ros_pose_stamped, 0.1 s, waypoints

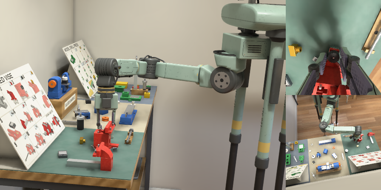R 720 99 845, 0 14 -99, -100 3 1, 29. Base. Camera 836 1540 1355, -17 -96 -24, -99 16 4
pose: {position: {x: 0.7201, y: 0.0986, z: 0.8450}, orientation: {x: -0.695, y: 0.716, z: 0.052, w: 0.048}}
gripper: {position: 0.0291}
base: {forward: 0.0000, left: 0.0000, turn_left: 0.000}

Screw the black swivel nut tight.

pose: {position: {x: 0.7196, y: 0.0991, z: 0.8442}, orientation: {x: -0.729, y: 0.680, z: 0.048, w: 0.051}}
base: {forward: -0.0002, left: -0.0002, turn_left: 0.000}
